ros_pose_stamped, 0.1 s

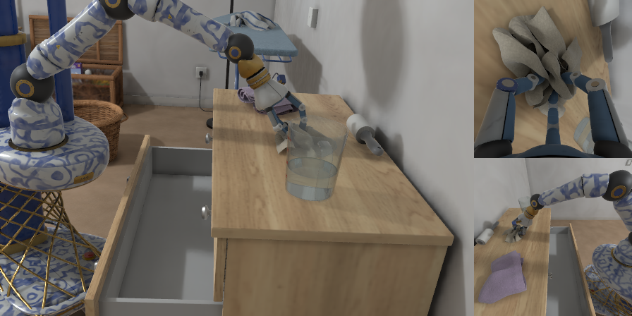R 648 402 351, 51 35 -78, 85 -36 39, 30, tips 0 -24 147, 20 12 146, -19 11 147. Camera 1305 -569 781, -60 69 -41, 73 68 7
pose: {position: {x: 0.6484, y: 0.4021, z: 0.3511}, orientation: {x: 0.756, y: 0.567, z: 0.328, w: 0.014}}
gripper: {position: 0.0301}
thumb: {thumb_x: 0.0000, thumb_y: -0.0242, thumb_z: 0.1467}
index: {index_x: 0.0197, index_y: 0.0115, index_z: 0.1464}
middle: {middle_x: -0.0191, middle_y: 0.0112, middle_z: 0.1471}

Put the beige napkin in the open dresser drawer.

pose: {position: {x: 0.6506, y: 0.4029, z: 0.3498}, orientation: {x: 0.756, y: 0.567, z: 0.328, w: 0.014}}
gripper: {position: 0.0210}
thumb: {thumb_x: 0.0000, thumb_y: -0.0192, thumb_z: 0.1467}
index: {index_x: 0.0157, index_y: 0.0095, index_z: 0.1464}
middle: {middle_x: -0.0141, middle_y: 0.0082, middle_z: 0.1461}
